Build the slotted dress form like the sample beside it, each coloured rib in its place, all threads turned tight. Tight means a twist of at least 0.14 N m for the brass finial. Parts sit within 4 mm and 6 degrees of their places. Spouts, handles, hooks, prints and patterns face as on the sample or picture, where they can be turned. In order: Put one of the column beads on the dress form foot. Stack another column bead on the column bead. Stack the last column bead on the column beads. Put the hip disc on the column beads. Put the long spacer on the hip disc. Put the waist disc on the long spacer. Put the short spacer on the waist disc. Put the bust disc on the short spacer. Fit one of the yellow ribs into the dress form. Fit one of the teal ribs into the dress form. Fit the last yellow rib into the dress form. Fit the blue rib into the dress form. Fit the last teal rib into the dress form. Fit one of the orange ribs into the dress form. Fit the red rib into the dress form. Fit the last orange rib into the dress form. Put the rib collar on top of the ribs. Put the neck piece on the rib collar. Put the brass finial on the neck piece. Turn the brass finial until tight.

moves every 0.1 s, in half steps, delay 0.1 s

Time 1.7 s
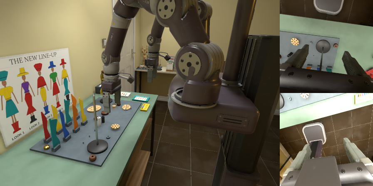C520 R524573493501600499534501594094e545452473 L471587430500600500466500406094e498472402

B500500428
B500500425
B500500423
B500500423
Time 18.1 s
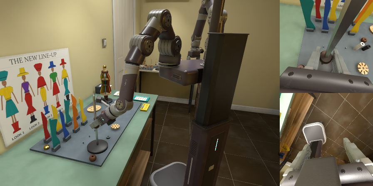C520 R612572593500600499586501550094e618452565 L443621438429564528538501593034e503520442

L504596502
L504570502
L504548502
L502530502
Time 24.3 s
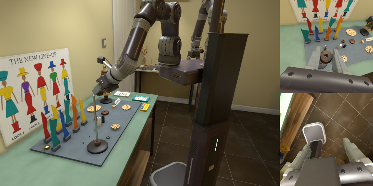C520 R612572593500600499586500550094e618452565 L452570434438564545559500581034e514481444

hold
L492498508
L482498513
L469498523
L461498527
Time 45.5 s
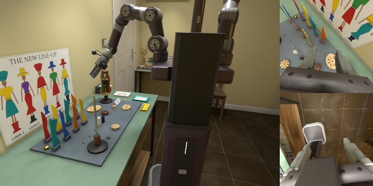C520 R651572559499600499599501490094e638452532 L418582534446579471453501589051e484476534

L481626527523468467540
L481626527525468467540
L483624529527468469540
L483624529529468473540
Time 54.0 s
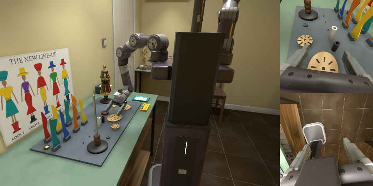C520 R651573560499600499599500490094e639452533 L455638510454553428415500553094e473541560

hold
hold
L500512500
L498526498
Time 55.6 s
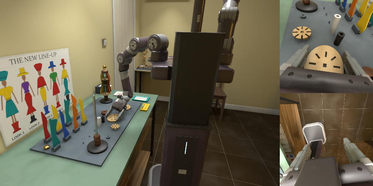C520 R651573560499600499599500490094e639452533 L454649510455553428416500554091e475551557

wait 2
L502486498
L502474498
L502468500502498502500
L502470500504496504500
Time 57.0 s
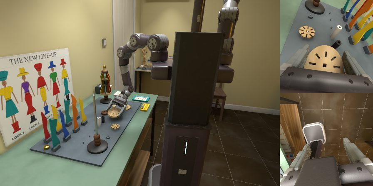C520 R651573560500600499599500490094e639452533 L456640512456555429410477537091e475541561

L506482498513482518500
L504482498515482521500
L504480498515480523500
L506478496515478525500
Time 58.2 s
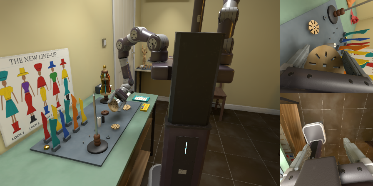C520 R651573560500600499599500490094e639452533 L458627510460556427438425476091e474527560

L503470484523466541500
L501470484521464541500
L501470482521464539500
L501472482523466539500
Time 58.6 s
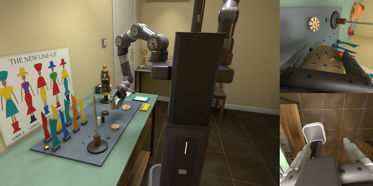C520 R651573560500600499599500490094e639452533 L459621507462557427471418451091e472520557

L501474482523466539500
L501474482521466539500
L501476484517470535500
L501478484515472531500
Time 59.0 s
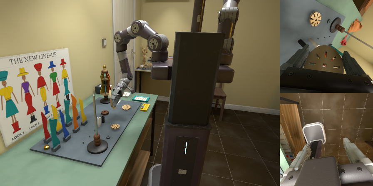C520 R651573560500600499599500490094e639452533 L458615504464558427509424435091e471514553

L501478484515474531500
L500478486515474531500
L500480486515474531500
L498482486515474529500
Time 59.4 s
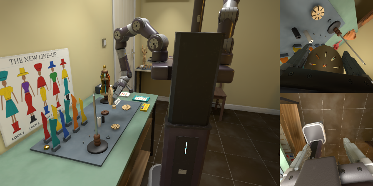C520 R651572560500600499599500490094e639452533 L458611501465558426539437432091e471510549

L498482486513476526500
L500482486511480524500
L500484488511480524500
L500484488511480524500
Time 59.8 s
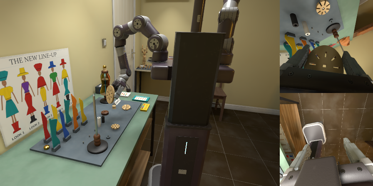C520 R651572559500600499599500490094e639452533 L458607498467559426561454436091e471506546

L500484486511478524500
L498482486509478526500
L498484488509480524500
L500486490511482520500
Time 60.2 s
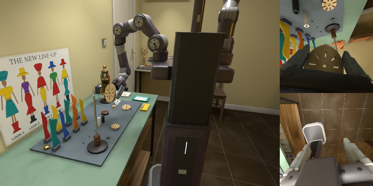C520 R651572559500600499599500490094e639452533 L458604495467558426578472444091e471502542

L500486488511482522500
L500484486511480524500
L498484486509480522500
L500486488507482520500
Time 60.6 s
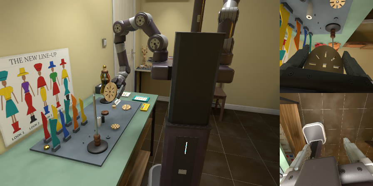C520 R651572559500600499599500490094e639452533 L457601493468559426589491455091e472499539

L500486488509482522500
L498484488511480524500
L500484488509480522500
L500486488507482520500
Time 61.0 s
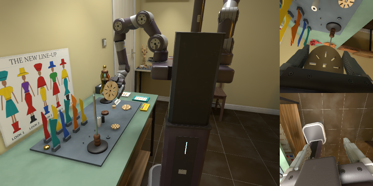C520 R651572559500600499599500490094e639452533 L457598490469559426594509468091e472496536

L500492492504490514500
L500496496
L500498500500500500500
hold
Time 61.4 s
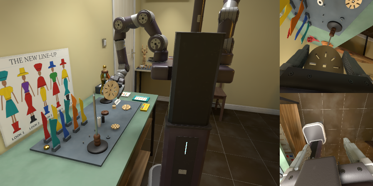C520 R651572559499600499599500490094e639452533 L457597489469558425595520476091e473495534

hold
L502494494504492508500
L500488488509484518500
L498484486511480524500
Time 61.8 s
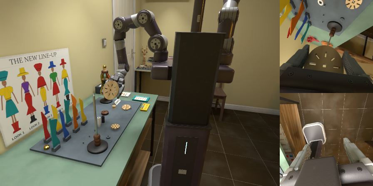C520 R651572559500600499599500490094e639452533 L457596489470559425595522478091e473494534

L498484486509478526500
L500484486507480524500
L500486488507482522500
L498484486509478526500
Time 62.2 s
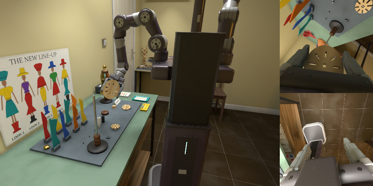C520 R651572559499600499599500490094e639452533 L456593486470558424592540495091e474491530

L499482484511474530500
L499482482513474530500
L499482484511476530500
L499480482511474534500e519486481
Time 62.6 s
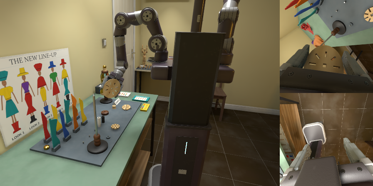C520 R651572559500600499599500490094e639452533 L456590483471558424580558514091e476488526

L497478480513470538500e519484479
L497478476515466541500e517482477
L497476476515466543500e515482477
Re500500500 L497478476513466540500e519486479
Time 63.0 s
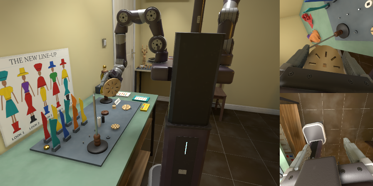C520 R651572559500600499599500490094e638453532 L455586478472558423556575536091e480485522

L497478478513466540500
L497478478513466540500
L497478476513466542500
L497478476512466544500
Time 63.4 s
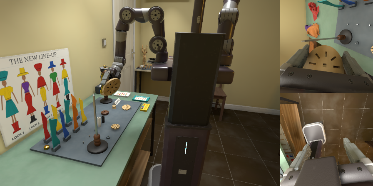C520 R651572559500600499599500490094e638453532 L454582473474557422520582553091e484482517

L495478474512466544500
L495480474512466544500
L497480476513466542500
L497480476513468540500
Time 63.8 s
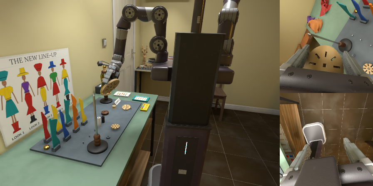C520 R651572559500600499599500490094e638453532 L453577468475556421478576561091e488480513

L497482476511470540500
L497484478509472538500
L497486480509474534500
L495486482509476530500
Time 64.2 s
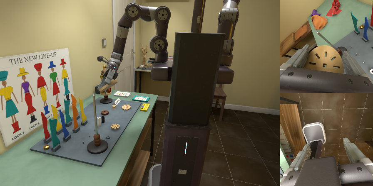C520 R651572559499600499599500490094e638453532 L453574463476555420444559558091e491478511

L497488482507478526500e498494490
L497490484507480526500e496496492
L499492484505482526500e500496492
L499492484505482526500
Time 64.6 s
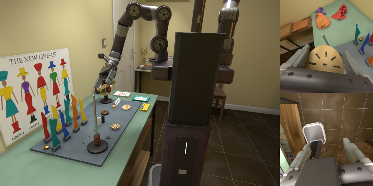C520 R651572559499600499599500490094e639452533 L451571459478555419424542549091e492477509

L498490486507482524500
L498492486507482522500
L496494486505484522500
L496494486505484522500
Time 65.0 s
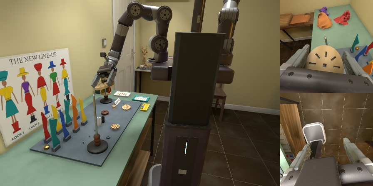C520 R651572559499600499599500490094e638452533 L451570455479555419412524540091e493477507

L498494486505484522500
L498496486503486522500
L498496486503486520500
L498496490502490514500
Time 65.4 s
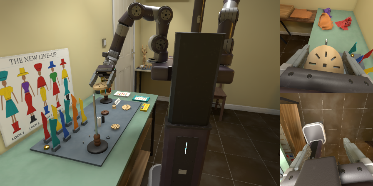C520 R651572559499600499599500490094e638452533 L450569452479554418405508530091e494478506

L500498494500494508500
L500498498500498504500
L500498500
hold
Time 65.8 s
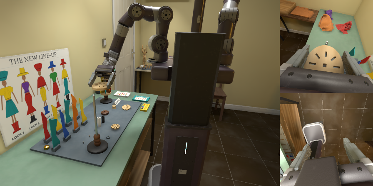C520 R651572559499600499599500490094e638452533 L450569450479553418403500524091e495479505

hold
L498498490
L495498478
L491500464
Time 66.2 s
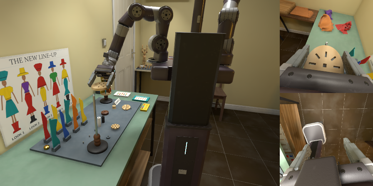C520 R651572559499600499599500490094e638452533 L449569449479553418403500525091e495479505

L488500452
L486498443500498500500
L486498441
L486498445
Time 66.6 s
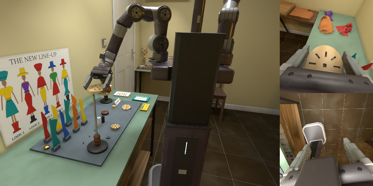C520 R651572559499600499599500490094e638452533 L447569438480553418403501524091e493480500

L488500452
L493502466
L497506484
L500510496
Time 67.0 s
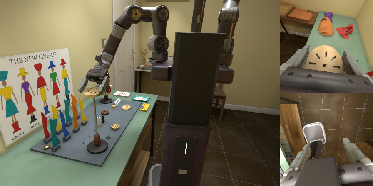C520 R651572559499600499599500490094e638452533 L445570429480553418403501524091e491483494

L500514500
L500518502
L502522502498500502500
L502524502496500502500
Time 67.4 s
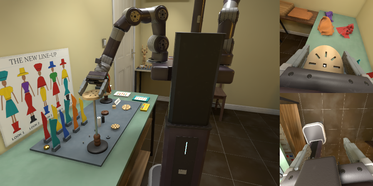C520 R651572559499600499599500490094e638452533 L444574429480553417403500523091e490485493

L502526502494500502500
L502540502
L502558500
L500576500
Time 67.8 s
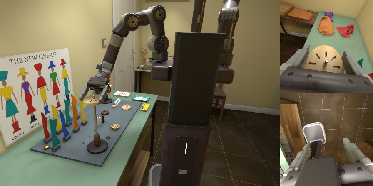C520 R651572559499600499599500490094e638452533 L444582429480550416403500523091e487492493

L502588502
L502592502
L502592502
L502592502
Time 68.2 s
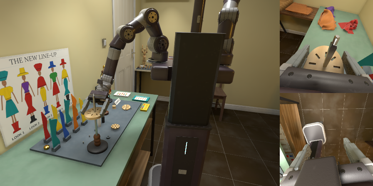C520 R651572559499600499599501490094e638452533 L444600429480550415403500523091e482507491

L502590502
L502586502
L502580502
L502564502502502500500
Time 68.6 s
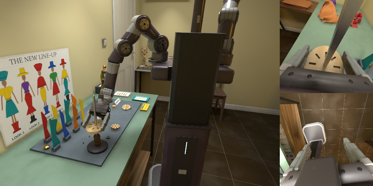C520 R651572559499600499599501490094e638452533 L444620429480550415403500523091e479525489

L502544502
L502528502504500500500
L502518500504500500510
L502508500
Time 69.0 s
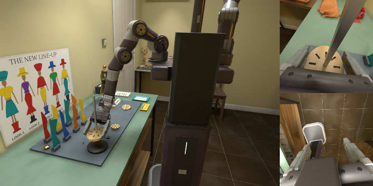C520 R651572559499600499599500490094e638452533 L444629429480551416403500523093e478535488

L502502502
hold
hold
hold
L502488502
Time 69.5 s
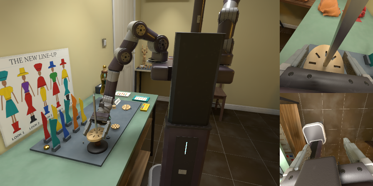C520 R651572559500600499599500490094e638452533 L444630429480552417403500524094e478536488

L506476508500498498500
L511474528502492498500
L516476551504486500500
L515480577506482500500
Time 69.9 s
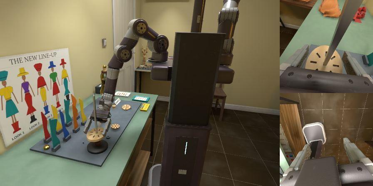C520 R651572559500600499599500490094e638452533 L445627431482552417402500521094e477532490

L511482594506476498460
L504486606508472498460
L496488612508472498460
L486492614508472500478
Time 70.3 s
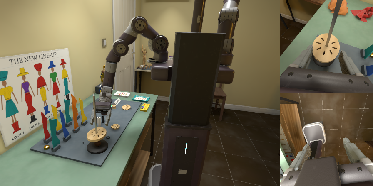C520 R651572559500600499599500490094e638452533 L447623450495556418400500506058e472526503

L480498611510472500500
L474506605510474500500
L473512597508476500500
L475520581508480500500
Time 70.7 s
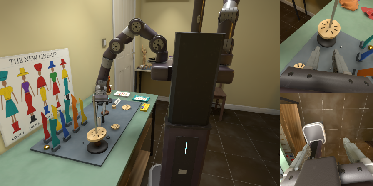C520 R651572559500600499599500490094e638452533 L443622474511561422401499486036e467526517

L480526563506484500500
L489526542504490500500
L495522524
L500512510
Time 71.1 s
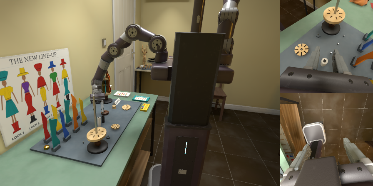C520 R651572560500600499599500490094e638452533 L438627488520564425403500475036e464533525

hold
hold
hold
L500510500
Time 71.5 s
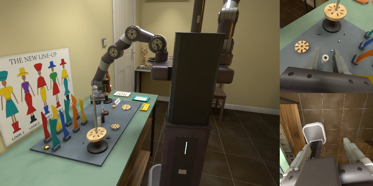C520 R651572559500600499599500490094e639452533 L438629489520564426403500475036e464535525

L500524498
L500536496500500502500
L500542496
L500536498
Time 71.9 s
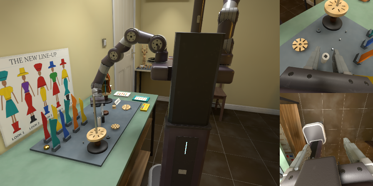C520 R651572559499600499599500490094e638452533 L437635489520564426403500474036e464540525

L500524500502502500464
L502510500
hold
hold
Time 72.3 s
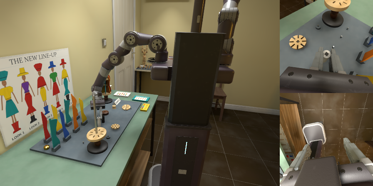C520 R651572559499600499599500490094e638452533 L437639489519564426403500475020e464546525

hold
hold
L502490500
L502476498
L502452488
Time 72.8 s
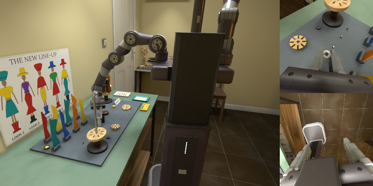C520 R651572559500600499599500490094e638452533 L437638489519565426403500475020e464545525

L505432476500498500500
L507410460
L510396446
L512390438
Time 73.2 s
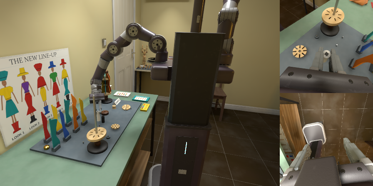C520 R651572560500600499599500490094e638452533 L438623483518565427403499475020e463530522

L510388436
L510384436
L512384436498496500500
L512384436
